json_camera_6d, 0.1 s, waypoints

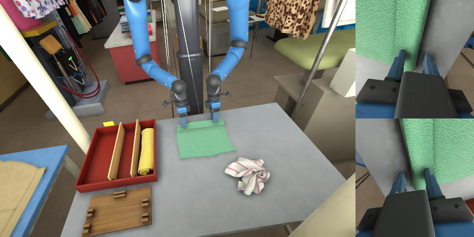R 34 27 1002, 13 85 52, 7 51 -86, 40. L 212 -1 1000, 13 84 52, -7 -52 85, 40. Base. Camera 708, -12 -74 -66
{"right": {"position": [0.034, 0.027, 1.002], "rotation": [0.989, -0.149, -0.008, 0.070, 0.512, -0.856], "gripper": 0.040}, "left": {"position": [0.212, -0.001, 1.000], "rotation": [-0.989, 0.148, 0.006, -0.072, -0.516, 0.853], "gripper": 0.040}, "base": [0.000, 0.000, 0.000]}

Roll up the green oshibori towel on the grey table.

{"right": {"position": [0.035, 0.032, 1.006], "rotation": [0.989, -0.150, -0.011, 0.068, 0.508, -0.859], "gripper": 0.021}, "left": {"position": [0.213, 0.004, 1.005], "rotation": [-0.989, 0.146, 0.006, -0.071, -0.514, 0.855], "gripper": 0.021}, "base": [0.000, 0.000, 0.000]}
